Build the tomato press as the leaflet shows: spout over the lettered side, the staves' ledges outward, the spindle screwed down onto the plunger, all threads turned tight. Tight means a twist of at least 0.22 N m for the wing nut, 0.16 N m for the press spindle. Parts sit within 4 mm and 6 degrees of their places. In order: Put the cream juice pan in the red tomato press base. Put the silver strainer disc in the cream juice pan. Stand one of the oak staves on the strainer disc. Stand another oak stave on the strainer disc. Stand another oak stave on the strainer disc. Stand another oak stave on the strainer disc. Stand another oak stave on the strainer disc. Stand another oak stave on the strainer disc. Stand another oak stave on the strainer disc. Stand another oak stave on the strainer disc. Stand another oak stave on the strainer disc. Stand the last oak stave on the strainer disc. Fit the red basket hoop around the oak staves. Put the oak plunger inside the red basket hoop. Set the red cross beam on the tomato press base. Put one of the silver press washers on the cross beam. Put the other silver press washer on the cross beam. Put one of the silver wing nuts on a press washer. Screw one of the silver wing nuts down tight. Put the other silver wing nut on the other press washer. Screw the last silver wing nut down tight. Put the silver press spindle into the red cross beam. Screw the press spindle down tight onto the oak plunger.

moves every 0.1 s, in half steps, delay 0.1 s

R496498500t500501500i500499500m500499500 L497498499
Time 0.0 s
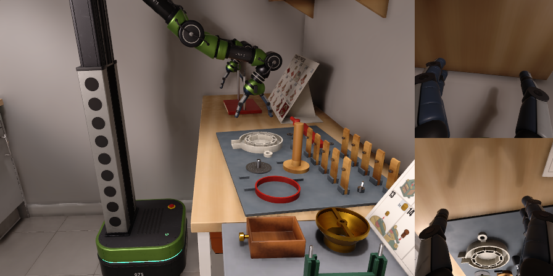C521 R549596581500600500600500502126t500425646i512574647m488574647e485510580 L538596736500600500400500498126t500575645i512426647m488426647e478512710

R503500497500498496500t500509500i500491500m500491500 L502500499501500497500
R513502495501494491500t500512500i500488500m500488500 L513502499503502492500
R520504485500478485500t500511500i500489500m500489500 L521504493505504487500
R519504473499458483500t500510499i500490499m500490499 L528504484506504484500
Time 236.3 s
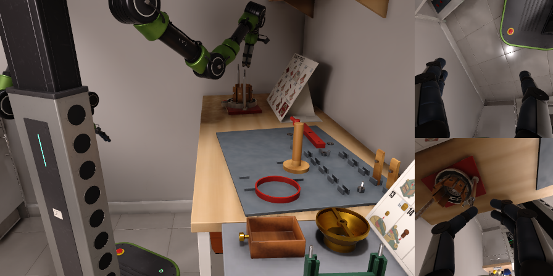C521 R550550624483598501476497403022t500480645i512519647m488519647e503543558 L367634588515595526452530418126t500575645i512426647m488426647e324559515

R559524335498532501500
R560524334498532501500 L498500501
R561524336498532501500
R561524336498532501500
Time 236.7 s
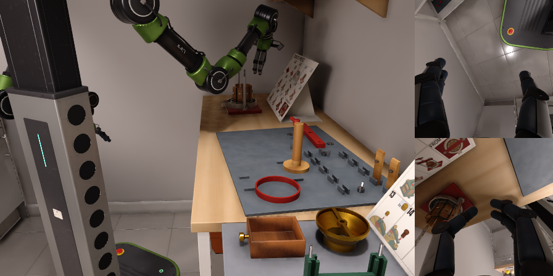C521 R560554596483598505458497409022t500480645i512519647m488519647e505552542 L367634588515595526452530418126t500575645i512426647m488426647e324559515

R559524336498532501500
R559524336498532501500
R559522336499532498500
R559522336499532498500
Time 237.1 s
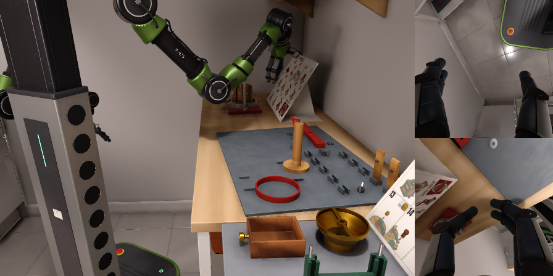C521 R570558571483598507443496418022t500480645i512519647m488519647e506556531 L367634588515595526452530418126t500575645i512426647m488426647e324559515

R559522336499532498500
R559522336498532501500
R559522336498532501500
R559522336497534499500
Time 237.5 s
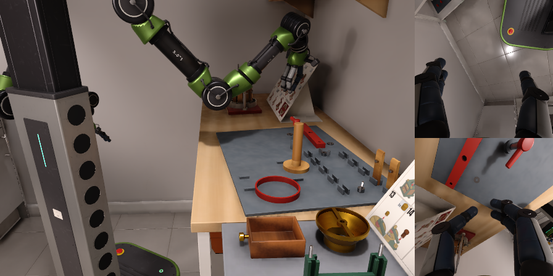C521 R582563539485598511427496432022t500480645i512519647m488519647e508557515 L367634588515595526452530418126t500575645i512426647m488426647e324560515

R559522336499534498500
R558522337499532498500
R558524339499532498500
R560524338499532498500
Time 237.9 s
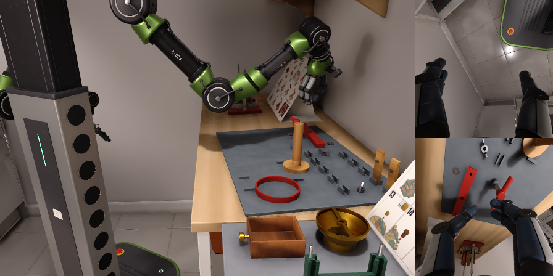C521 R593567511487598514415496448022t500480645i512519647m488519647e511555502 L367634588515595526452530418126t500575645i512426647m488426647e324560515

R560522338497532499500
R559522336499532498500
R559522336499532498500
R560522338499534498500
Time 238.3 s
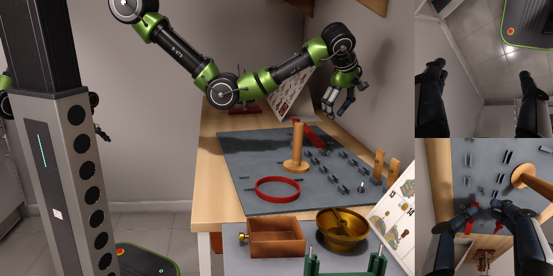C521 R602571487490598515407496463022t500480645i512519647m488519647e514550493 L367634588515595526452530418126t500575645i512426647m488426647e324560515

R559522341497532499500
R555520351497530499500
R548518365497528499500
R536512398498522496500
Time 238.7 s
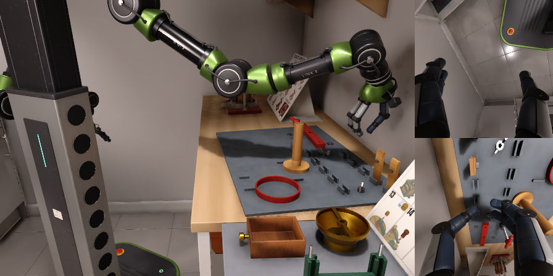C521 R612575459492598517402495481022t500480645i512519647m488519647e520538480 L367634588515595526452530418126t500575645i512426647m488426647e324560515

R523506430498514496500
R511502465498508496500
hold
hold
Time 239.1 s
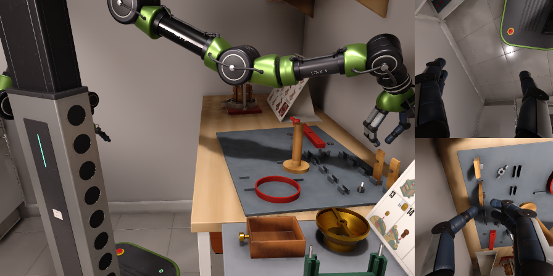C521 R617577447495598517401497489022t500480645i512519647m488519647e524528473 L367634588515595526452530418126t500575645i512426647m488426647e325560515

hold
hold
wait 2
R500498504
hold
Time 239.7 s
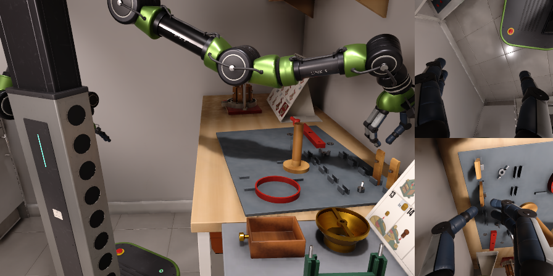C521 R617577447495598517401497490022t500480645i512519647m488519647e524528473 L367634588515595526452530418126t500575645i512426647m488426647e324560515

hold
hold
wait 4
R498510501
R498524501
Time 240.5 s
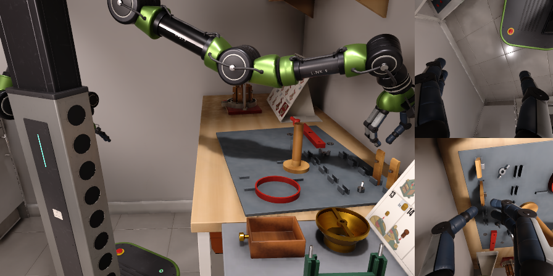C521 R617577448495598517401497490022t500480645i512519647m488519647e524528473 L367634588515595526452530418126t500575645i512426647m488426647e324560515

R498542501
R498550501498498501500
R498546501
R498532501
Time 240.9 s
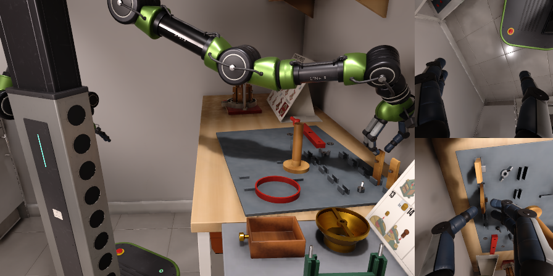C521 R617584448495598517401496489022t500480645i512519647m488519647e524528473 L367634588515595526452530418126t500575645i512426647m488426647e324560515

R498516501500500500500
hold
hold
hold
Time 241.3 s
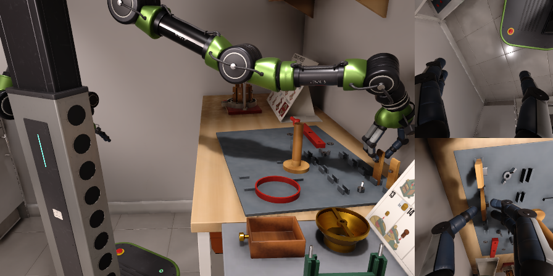C521 R617587448494598517401496489022t500480645i512519647m488519647e525527473 L367634588515595526452530418126t500575645i512426647m488426647e324560515

R496498502t500503500i500496500m500496500
Rt500504500i500495500m500495500
Ri500495500m500495500
Rt500504500i500495500m500495500
Rt500504500i500495500m500495500
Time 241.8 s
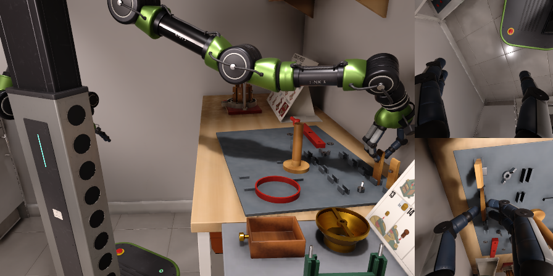C521 R617587448494598517401496489013t500484645i512515647m488515647e524527473 L367634588515595526452530418126t500575645i512426647m488426647e324560515

Rt500504500i500495500m500495500
Rt500504500i500495500m500495500
Rt500504500i500495500m500494500
Rt500501499i500498499m500498499
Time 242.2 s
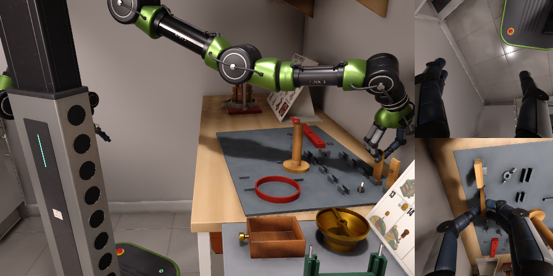C521 R617587448494598517401496489005t500488645i512510647m488510647e524527473 L367634588515595526452530418126t500575645i512426647m488426647e324560515

Rt500505498i500496498m500496498
Rt500510495i500493496m500493496
Rt500511495m500492496
R498496501i500492497
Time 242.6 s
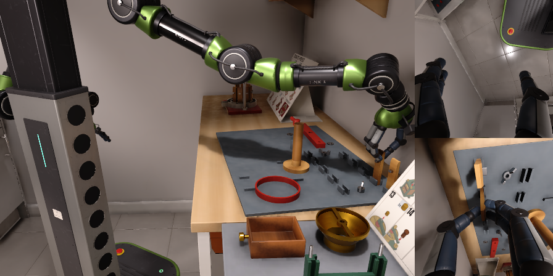C521 R617587448494598517401496489003t500488645i512509646m488509647e524527473 L367634588515595526452530418126t500575645i512426647m488426647e324560515

R498488501m500492497
R499478503
R504464505497494497500
R514456514492486492500
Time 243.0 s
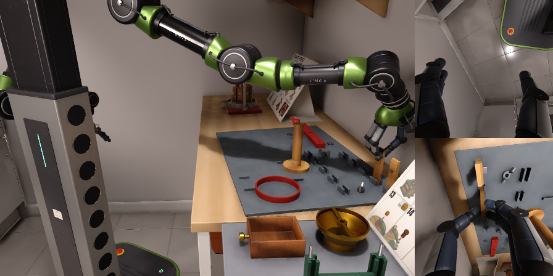C521 R618585448494599516401496488003t500489645i512509646m488509647e525527473 L367634588515595526452530418126t500575645i512426647m488426647e324560515

R530458535485470485500
R542472563483458479500
R544492601489454479500
R540504631499458483500
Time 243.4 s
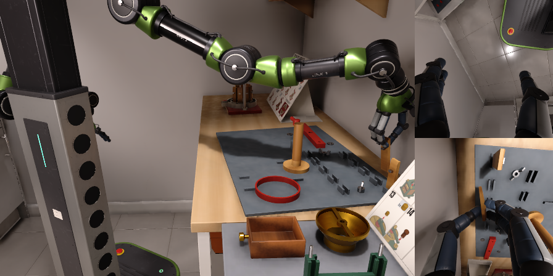C521 R623580454501600508404503471003t500489644i512509646m488509647e525528476 L367634588515595526452530418126t500575645i512426647m488426647e324560515

R525508652514468488500
R512502662525474492500
R500490665530478494500
R493480665531476496500
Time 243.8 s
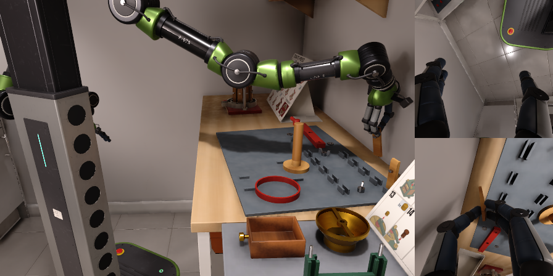C521 R628581484506598519413514453003t500489644i512509646m488509647e526534488 L367634588515595526452530418126t500575645i512426647m488426647e324560515

R488474668521472493500
R484474669506464489500
R483470672486454482500
R485468671468446475500
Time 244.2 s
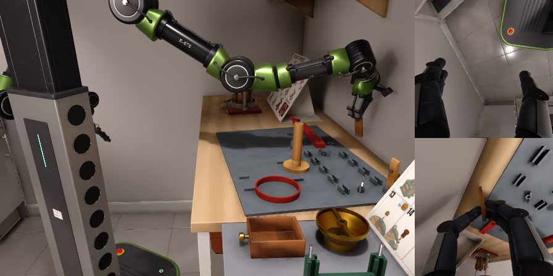C521 R627577510507596527423522440003t500489644i512509646m488509647e525538495 L367634588515595526452530418126t500575645i512426647m488426647e324560515

R489458670454442467500
R490450667445440462500
R486440664443442457500
R482432659442444455500
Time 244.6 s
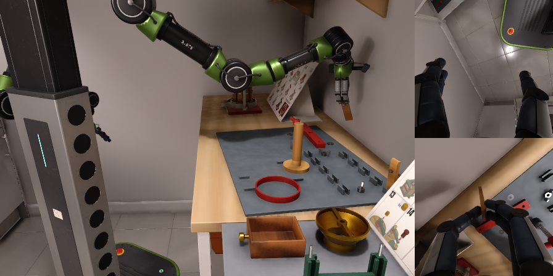C521 R626570538520598504452513413003t500489644i512509647m488509647e523542512 L367634588515595526452530418126t500575645i512426647m488426647e324560515

R475422653444446454500
R471414649447450455500
R466406642448454454500
R462400637452460453500
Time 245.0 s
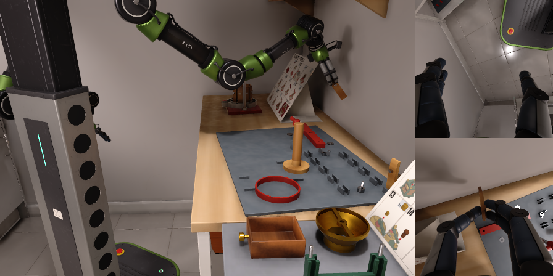C521 R623557564548586483483490402003t500489644i512509647m488509647e519543530 L367634588515595526452530418126t500575645i512426647m488426647e324560515

R457394631456464451500
R453394626458466452500
R447404626463464457500
R442418631465460463500
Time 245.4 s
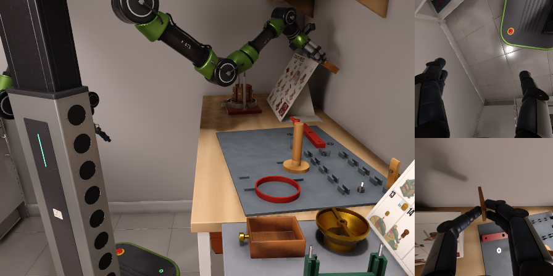C521 R617539587574563476498467406003t500489644i512509647m488509647e513543545 L367634588515595526452530418126t500575645i512426647m488426647e324559515

R437444639465454469500
R436468637468450475500
R452486598476462484500
R473494550
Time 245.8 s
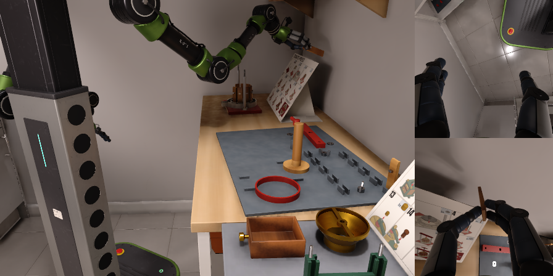C521 R606529613590543490517446418003t500489644i512509647m488509647e504543557 L367634588515595526452530418126t500575645i512426647m488426647e324559515

hold
Rt500509497i500491496m500491496
hold
hold
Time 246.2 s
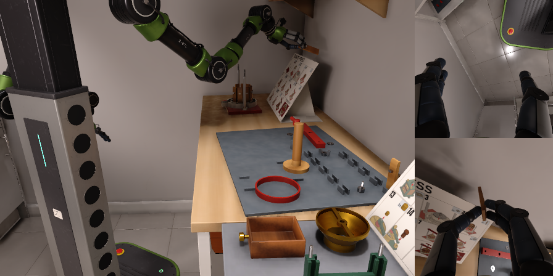C521 R605529615590542491518444419003t500489645i512509646m488509647e504543558 L367634588515595526452530418126t500575645i512426647m488426647e324559515

hold
R497498497
hold
hold
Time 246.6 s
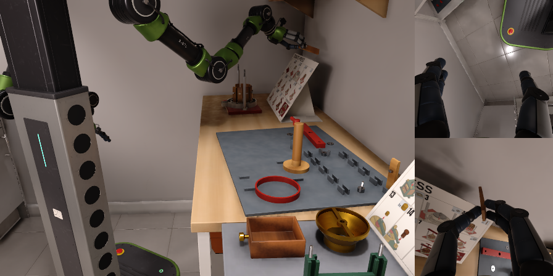C521 R605529615590543491519444419003t500489645i512509646m488509647e504543558 L367634588515595526452530418126t500575645i512426647m488426647e324559515

hold
hold
R473502548487478495500
R448508598474456489500
R425516636465440484500
